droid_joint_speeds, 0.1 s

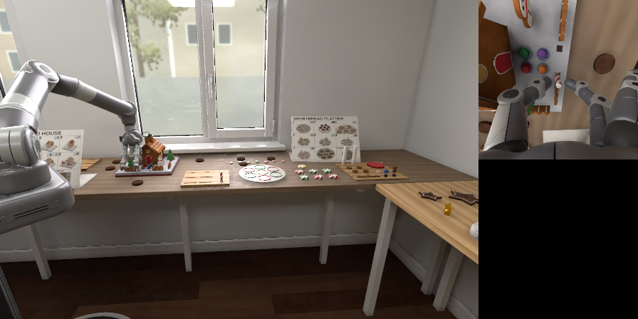R joints -68 58 -49 81 20 74 125, 563 375 75, 0 -10 -100, -67 -74 7, 23, tips 0 -24 176, 30 122 159, 0 22 178, -30 124 158. Torso joints 764. Base. Camera 15 -875 505, 70 64 -32, 67 -74 -1

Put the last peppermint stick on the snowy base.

[-0.01, -0.08, -0.04, 0.02, -0.07, 0.07, -0.03, 0.85, 0.000, 0.000, 0.000, 0.000, 0.000, 0.000, 0.000, 0.000, 0.000, 0.000, 0.000, 0.000, 0.000, 0.000, 0.000, 0.00]
